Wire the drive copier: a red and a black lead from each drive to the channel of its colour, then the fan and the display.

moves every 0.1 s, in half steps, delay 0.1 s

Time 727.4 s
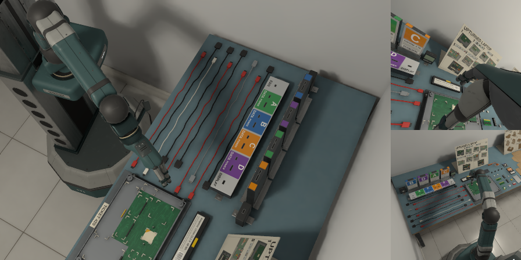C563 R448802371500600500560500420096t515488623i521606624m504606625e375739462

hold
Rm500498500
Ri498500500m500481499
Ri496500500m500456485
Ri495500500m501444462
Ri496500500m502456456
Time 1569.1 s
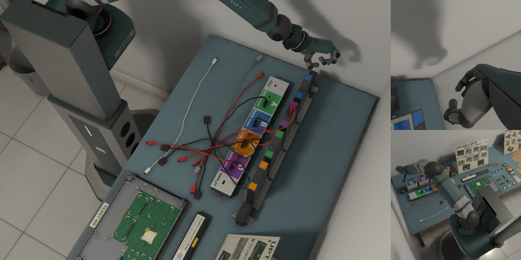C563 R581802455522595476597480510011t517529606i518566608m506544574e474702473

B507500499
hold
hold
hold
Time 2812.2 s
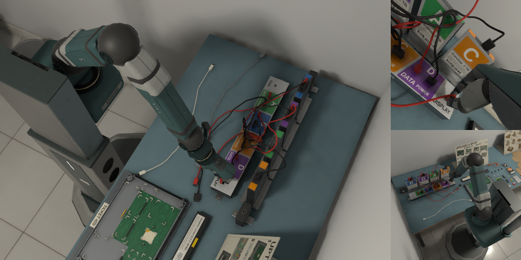C563 R496839376489599497588508453000t515538624i516557625m507546563e439707412

R500494503489486499500
R500494503489486499500
R500496503489486499500
R500496503487486497500
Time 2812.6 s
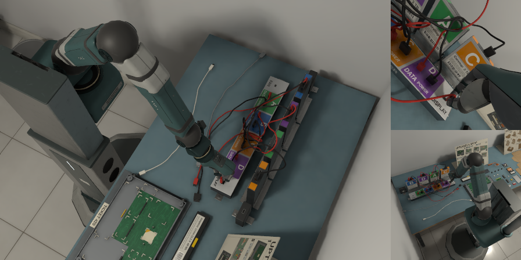C563 R496838376491599488592504462000t515538624i516557625m507546563e439706413

R498494501487488497500
R498496501
R500498500497498500500
hold
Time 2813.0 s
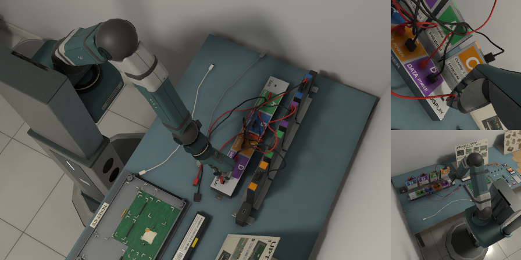C563 R496837376494598481595500468000t515538624i516557625m507546563e438706413

hold
R500500503496494501500
R500500503491490502500
R498500504490488500500
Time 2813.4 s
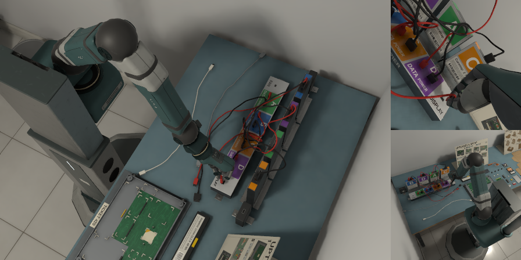C563 R496837376494597478596500471000t515538624i516557625m507546563e438706413

R498498504487486500500
R498498504487486500500
R497500503487488500500
R497500503487488500500
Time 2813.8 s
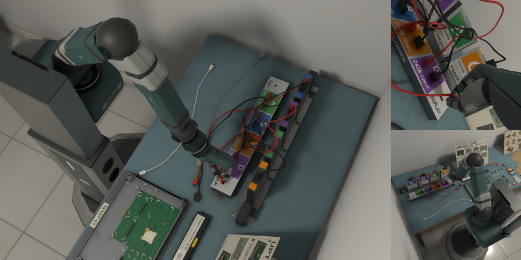C563 R495837376496595469598498480000t515538624i516557625m507546563e439706414

R497500503487488500500
R498500504487488500500
R498500504487488500500
R497500503486488499500
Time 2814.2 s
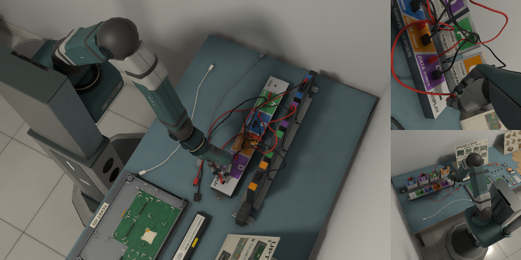C563 R495837376499592460599496490000t515538624i516557625m507546563e439706414

R497500503486488499500
R498500504486488499500
R497500505485488497500
R495500504483488498500
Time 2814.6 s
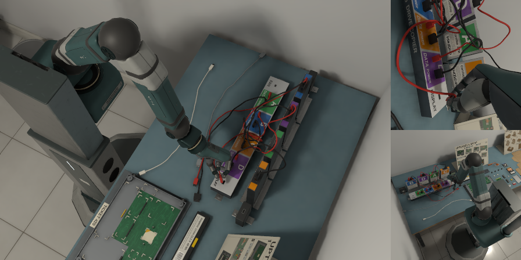C563 R495837377504587451600495499000t515538624i516557625m507546563e440707414

R497500503485488497500
R498500501490494498500
hold
R500500500
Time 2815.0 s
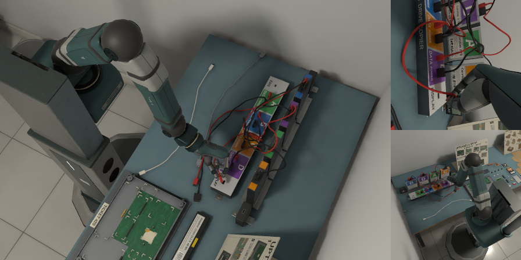C563 R494837377509582444600493506000t515538624i516557625m507546563e441708414

hold
hold
R502498499506504501500
R503498497514510501500
R503498497517512502500
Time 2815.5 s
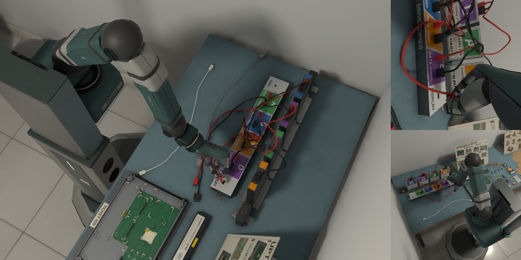C563 R495837377507585447600493502000t515538624i516557625m507546563e441707414

R502498496517512502500
R502500496515512503500
R502500496514512501500
R503498497514512499500
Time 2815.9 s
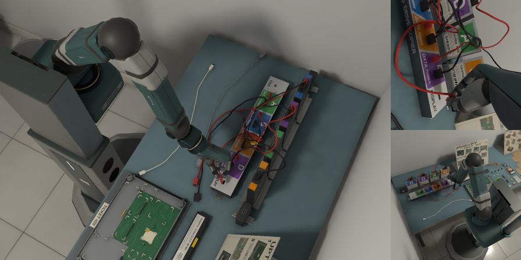C563 R495837376501590457600495493000t515538624i516557625m507546563e439706414

R503498497514514499500
R502498496513514500500
R502498496513512500500
R500498497513512500500
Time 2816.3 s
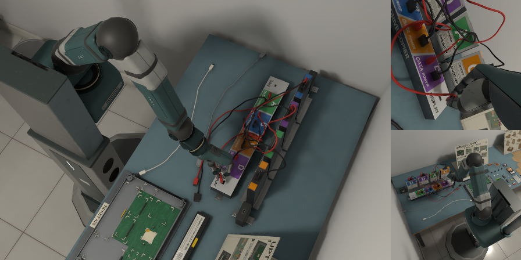C563 R495837376498594466598496483000t515538624i516557625m507546563e439706414

R502500499513512500500
R502500499507508499500
hold
hold
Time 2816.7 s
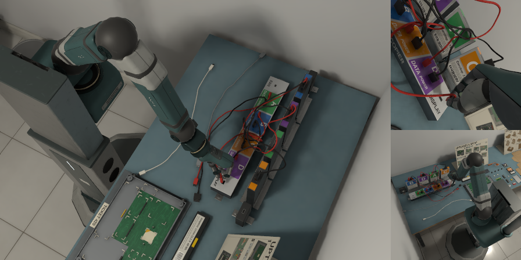C563 R495837376497596472597497477000t515538624i516557625m507546563e438705414

R500500500506506501500
R500502497511510501500
R502502496514514501500
R502502496513514500500
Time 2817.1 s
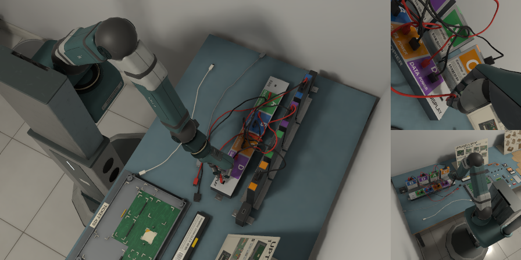C563 R495837376494598479595499470000t515538624i516557625m507546563e438706413

R503500497513514500500
R503500497513514500500
R502502496511514501500
R500502497511514501500
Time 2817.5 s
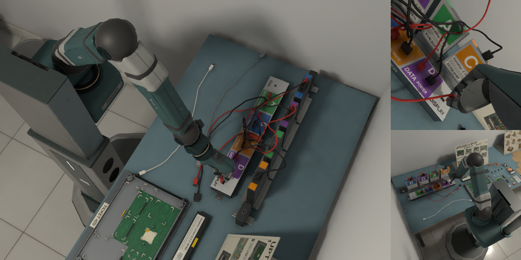C563 R496837376492599488592502460000t515538624i516557625m507546563e438706413

R500502497510514500500
R500502497510514500500
hold
hold
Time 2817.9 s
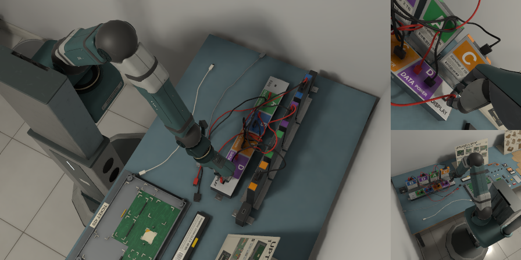C563 R496838375492600496588505453000t515538624i516557625m507546563e438706412

hold
R507504499509506505500
R514508499516510510500
R513508497512508508500
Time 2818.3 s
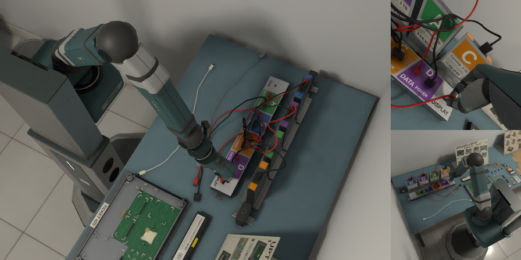C563 R497839376488599502586511450000t515538624i516557625m507546563e439708412

R504506499
hold
hold
hold
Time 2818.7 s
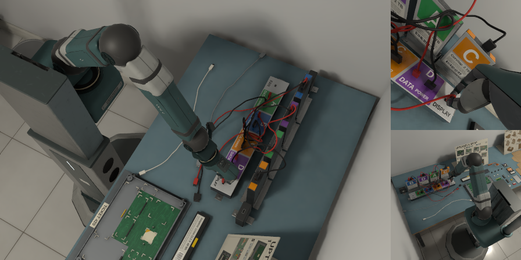C563 R498840376487599504585514449000t515538624i516557625m507546563e440708411

R500502500
hold
R500502500
R500504500
hold
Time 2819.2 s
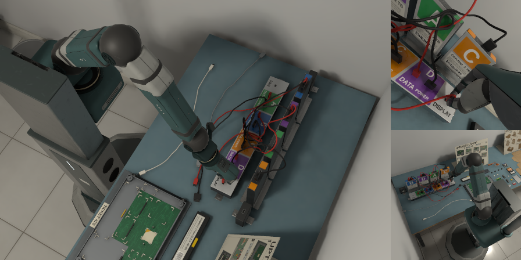C563 R498840376487599504585514449000t515538624i516557625m507546563e440709411

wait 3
R500502500
hold
R500504500
hold
